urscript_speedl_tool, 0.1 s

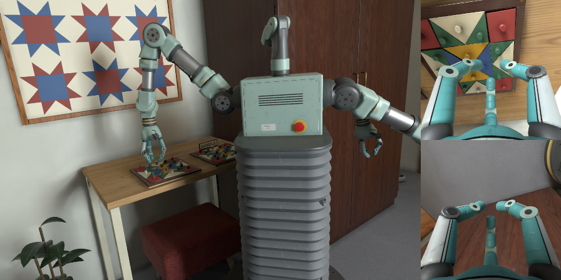R 699 456 1251, 27 96 7, -89 23 39, 22, tips 0 -19 146, 16 9 146, -16 9 146. L -286 375 1188, -2 100 -2, -54 -3 -84, 34, tips 0 26 147, 21 -13 147, -21 -12 147. Base. Camera 462, -2 26 97, 100 9 0

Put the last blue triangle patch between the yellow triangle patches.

speedl(in_tool([0.000, 0.000, 0.000, 0.00, 0.00, 0.00]), a=5) # right
rq_move(216) # right
set_thumb([0.000, 0.000, 0.000]) # right
set_index([0.000, 0.000, 0.000]) # right
set_middle([0.000, 0.000, 0.000]) # right
speedl(in_tool([0.023, 0.057, -0.047, 0.00, 0.00, 0.00]), a=5) # left
rq_move(163) # left
set_thumb([0.000, 0.000, 0.000]) # left
set_index([0.000, 0.000, 0.000]) # left
set_middle([0.000, 0.000, 0.000]) # left
set_base([0.000, 0.000, 0.00])
